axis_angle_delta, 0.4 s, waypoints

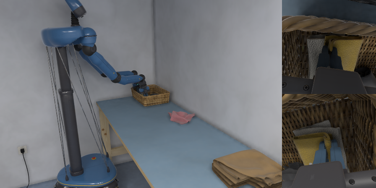R 641 -28 53, 20 -2 -98, -98 9 -20, 11. L 664 215 53, 20 -1 -98, 98 -9 20, 5. Base. Camera -343 -2194 788, 38 88 -28, 91 -41 -5

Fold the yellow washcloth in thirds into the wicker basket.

right position: 0.0 0.0 0.1; rotation: 0.16 0.99 0.01 0.9; gripper: 2.1
left position: -0.1 0.0 0.1; rotation: -0.73 0.69 0.00 0.8; gripper: 2.4
base: 0.0 0.0 0.0
